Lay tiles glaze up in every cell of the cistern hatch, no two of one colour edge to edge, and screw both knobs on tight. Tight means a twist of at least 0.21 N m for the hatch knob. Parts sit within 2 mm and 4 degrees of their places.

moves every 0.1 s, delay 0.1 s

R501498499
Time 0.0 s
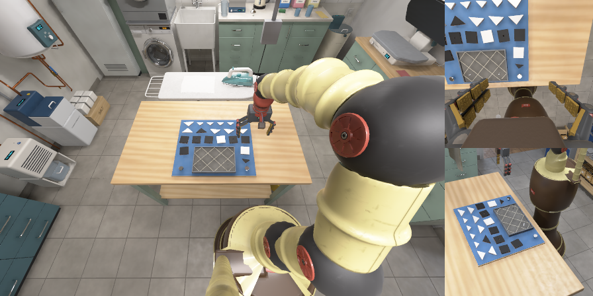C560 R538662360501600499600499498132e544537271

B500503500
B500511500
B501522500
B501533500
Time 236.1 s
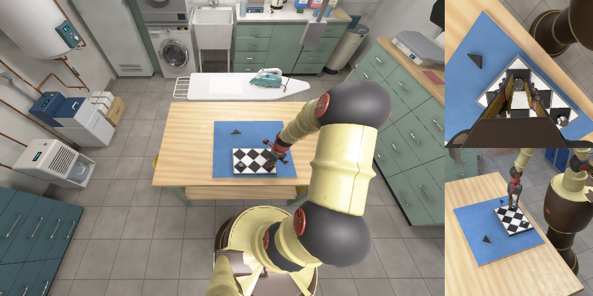C560 R571721346500600499417499444026e559558299

R500498499500535499500
R500498499500527500500
R500498499500520500500
R500498499500515500500
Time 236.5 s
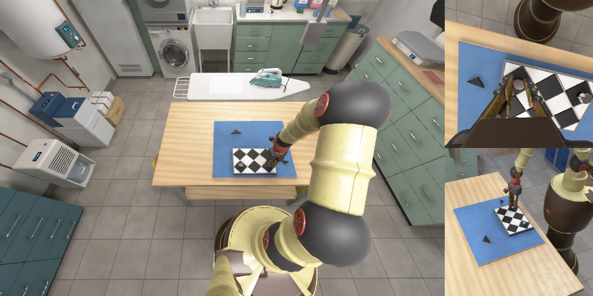C560 R571721346500600500402500480026e559558299

R500498499500511500500
R500497499500508500500
R500497499500506500500
R500497499500506500500
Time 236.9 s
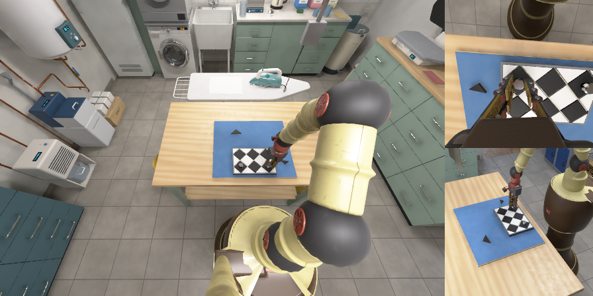C560 R571721346500600499400500492026e559558299

hold
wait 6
R500496499500501500515
hold
hold
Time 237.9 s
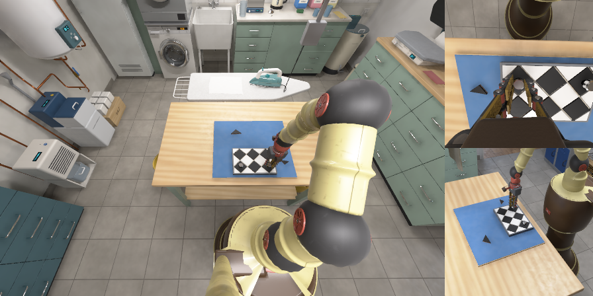C560 R571721346500600499400500495025e559558299

hold
hold
hold
hold
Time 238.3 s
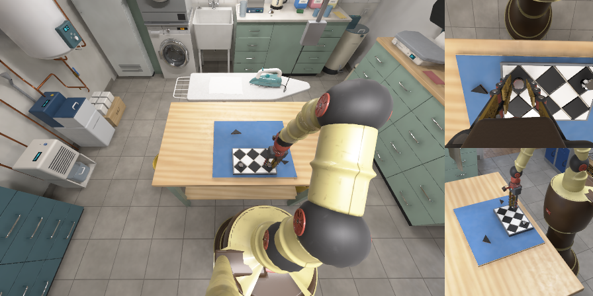C560 R571720346500600499400500495041e559558299

hold
R500491499
R500477498
R500462498501500500540
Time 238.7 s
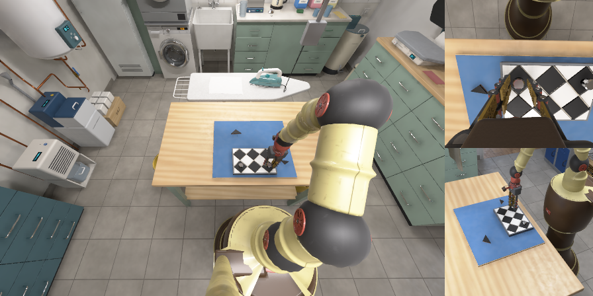C560 R571719346500600499400500495041e558556296

R500451498500500500540
R500446498500500500540
R500444500499500500540
R500452499499500500540
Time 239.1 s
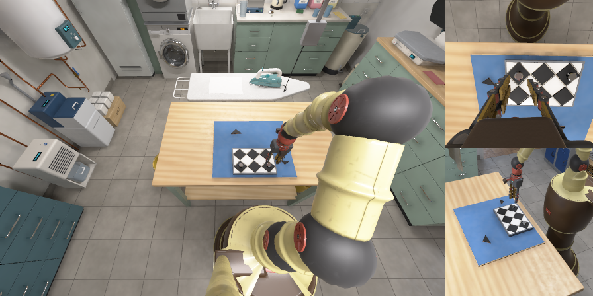C560 R571699346500600501400500496049e555545282

R500463500499500500540
R500477499499500501538
hold
hold
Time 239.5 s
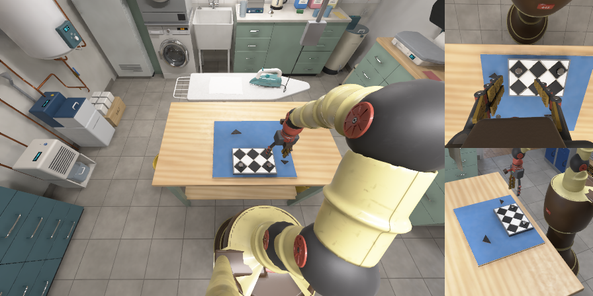C560 R571686347500600500400500496084e553541275

R501499499
hold
hold
hold
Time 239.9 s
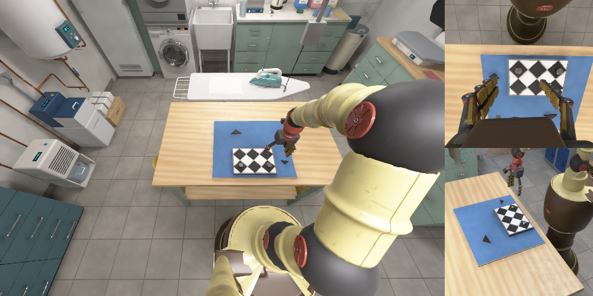C560 R571686347500600499400500496100e553541275

hold
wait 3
R501500499
hold
hold
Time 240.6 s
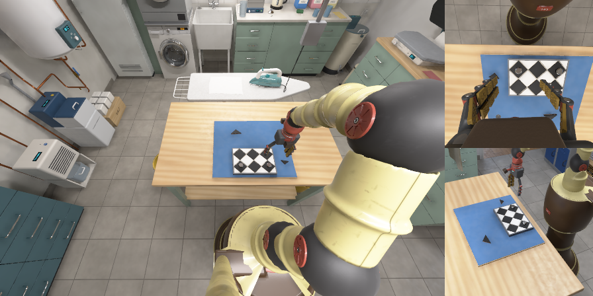C560 R571686347500600499400500496100e553542276

hold
hold
hold
R500499499
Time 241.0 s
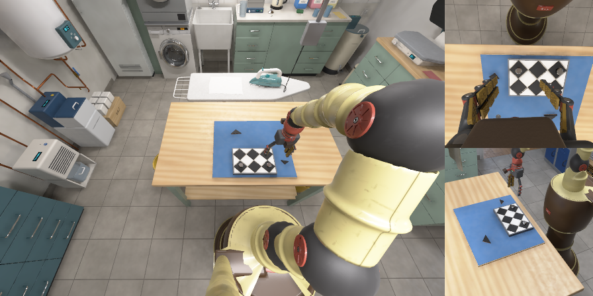C560 R571686347500600499400500496100e553542275

hold
hold
hold
hold
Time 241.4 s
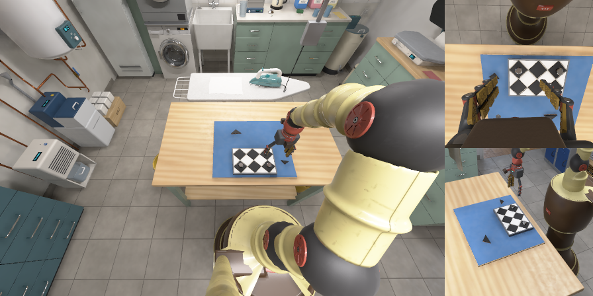C560 R571686347500600499400500496100e553542276

done
